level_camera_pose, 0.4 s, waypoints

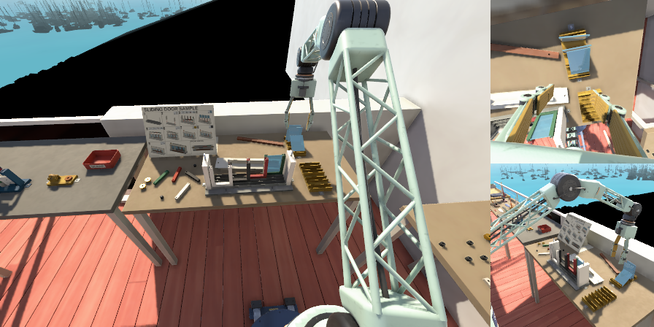R 297 576 915, 1 98 -21, 97 -7 -24, 98. Base. Camera 783, 0 69 72, 100 0 0
R574644479501598479597493476098 B500500500

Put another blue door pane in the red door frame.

R584672492502597474600500508098
